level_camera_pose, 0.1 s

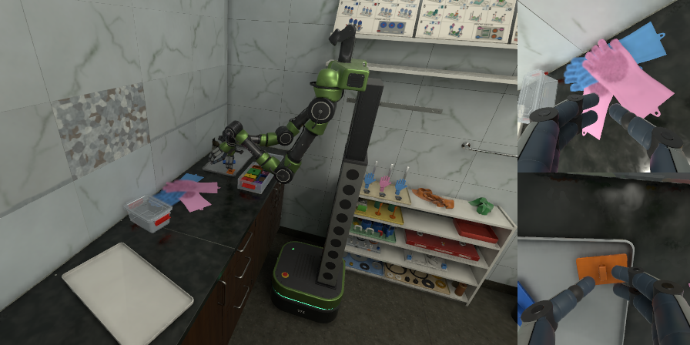R -138 815 1624, -1 100 -3, -19 -3 -98, 20, tips 0 -19 146, 12 18 146, -12 18 146. L -214 671 1389, -67 74 -8, 50 52 69, 12, tips 0 15 145, 12 -14 147, -12 -14 146. Base. Camera 866, 3 46 89, 100 -6 0
R465704656499600497481497402020t500500500i500500500m500500500 L446668597433574492550552569012t500500500i500500500m500500500 B500500500

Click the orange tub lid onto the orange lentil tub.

R465704656499600497482497402020
